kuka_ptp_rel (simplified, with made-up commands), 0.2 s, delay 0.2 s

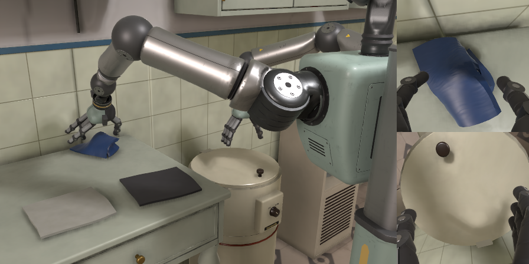R joints 107 -7 -128 60 -62 33 70, 624 20 850, 0 0 -100, 0 100 0, 126, tips 0 -75 145, 23 74 147, 0 74 147, -23 74 147. L joints -49 128 20 78 -31 15 -145, 685 550 915, 50 5 -87, 8 -100 -1, 94, tips 0 57 145, 23 -103 129, 0 -55 146, -23 -103 129. Torso joints 649. Camera -634 701 1393, 87 -34 -34, -37 -93 0

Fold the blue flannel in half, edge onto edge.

R: PTP_REL {A1 -0.03, A2 -0.04, A3 -0.04, A4 -0.09, A5 0.00, A6 0.04, A7 -0.03}
L: PTP_REL {A1 -1.30, A2 0.04, A3 0.05, A4 -0.39, A5 1.03, A6 -0.32, A7 0.16}
L: GRIP(65.1)
L: SET_thumb({thumb_x 0.0, thumb_y -5.9, thumb_z 1.1})
L: SET_index({index_x 0.0, index_y 3.4, index_z 2.8})
L: SET_middle({middle_x 0.0, middle_y 20.2, middle_z -1.0})
L: SET_ring({ring_x 0.0, ring_y 3.4, ring_z 2.8})
